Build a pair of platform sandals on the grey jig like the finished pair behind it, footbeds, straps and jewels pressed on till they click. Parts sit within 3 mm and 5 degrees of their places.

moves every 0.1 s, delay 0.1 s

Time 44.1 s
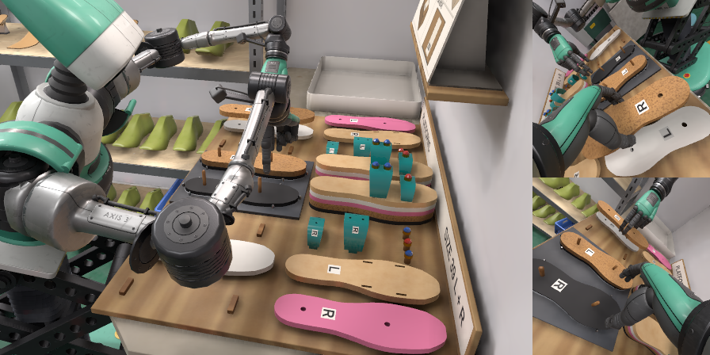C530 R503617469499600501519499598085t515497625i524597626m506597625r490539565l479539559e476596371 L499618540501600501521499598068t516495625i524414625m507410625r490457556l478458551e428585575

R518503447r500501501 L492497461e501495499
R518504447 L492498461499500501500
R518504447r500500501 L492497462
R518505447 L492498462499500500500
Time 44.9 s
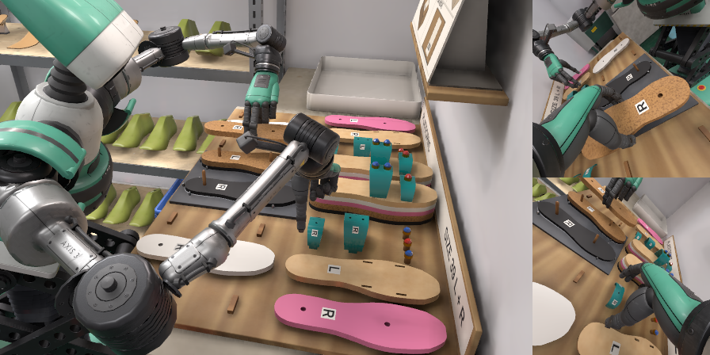C530 R518620424500600500521500598085t515497625i524597626m506597625r490540566l479539559e460599347 L493616508501600500521499598068t516495625i524414625m507410625r490457556l478458551e431584573

R517504447500501500500 L492498461499501500500e512492492
R518504448 L492497462
R518504448 L492498462
R518505448 L492499462499500500500
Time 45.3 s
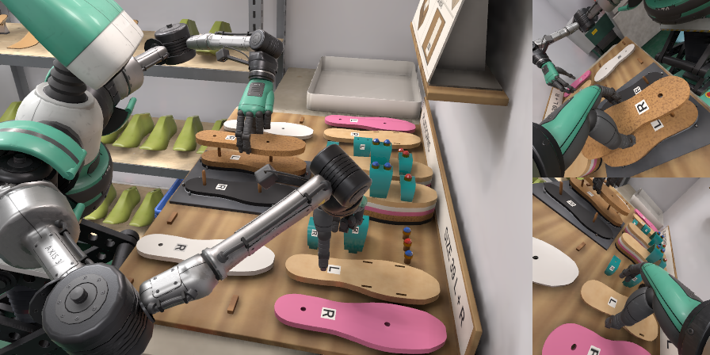C530 R526622402500600501521499598085t515497625i524597626m506597625r490540566l479539559e454598341 L490616491500600500522500597068t516495625i524414625m507410625r490457556l478458551e437581569

R517505449499501499500 L492500462
R515506455 L492501464e516493486
R512507462 L493503467e515493486
R508509475 L495506476e510497491
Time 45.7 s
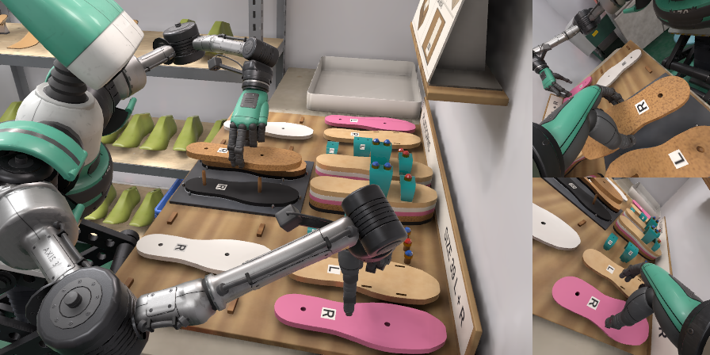C530 R534625382501600500522499597085t515497625i524597626m506597625r490540566l479539559e453599340 L487616475500600500522500597068t516495625i524414625m507410625r490457556l478458551e444580564

R505509486 L497508486
R502506495 L498505495
hold
hold
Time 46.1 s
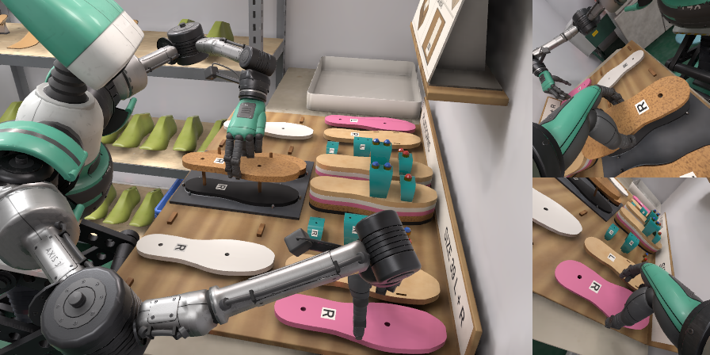C530 R536628376501600500522500597085t515497625i524597626m506597625r490540566l479539559e454599341 L486619470500600500522500598068t516495625i524414625m507410625r490457556l478458551e447579561

hold
hold
R500502500 L500502500
R501505500500500501500 L500504500
R502509501 L500507500
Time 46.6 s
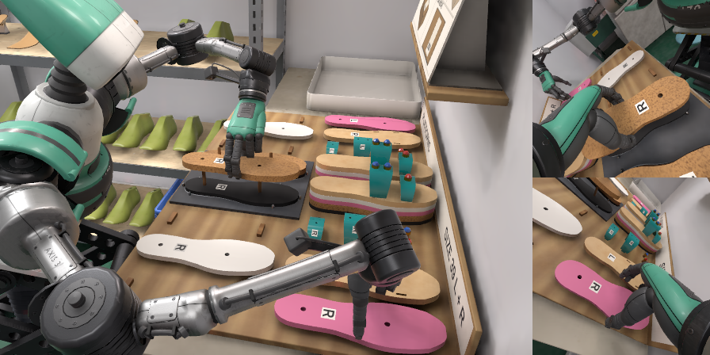C530 R536628376501600500522500597085t515497625i524597626m506597625r490540566l479539559e454599341 L486619470500600499522501598068t516495625i524414625m507410625r490457556l478458551e447579561

R502513502500501501500 L500509500
R501515501 L500510500
R501515500t500502500i500498500m500497500 L500510500
R500511500t500507500i500492500m500492500 L500510500
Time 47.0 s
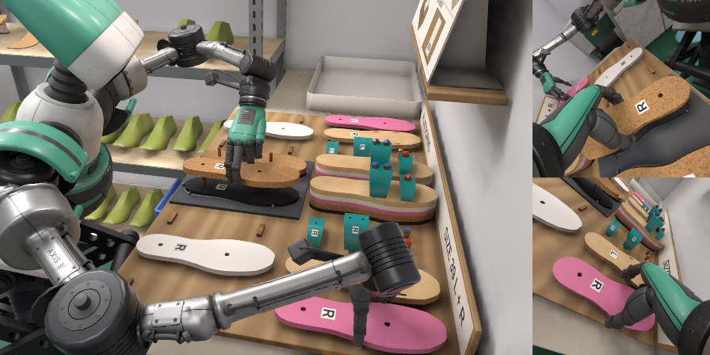C530 R536633376499600500523500597085t515497625i524597626m506597625r490540566l479539559e454601341 L486623470500600499522501598068t516495625i524414625m507410625r490457556l478458551e447581562

R500507500t500511500i500489500m500488500 L499510500
Rt500510500i500489500m500488500 L499509500
Rt500498500i500489500m500501500 L500509500
Rt500506501i500499500m500498500 L500510500
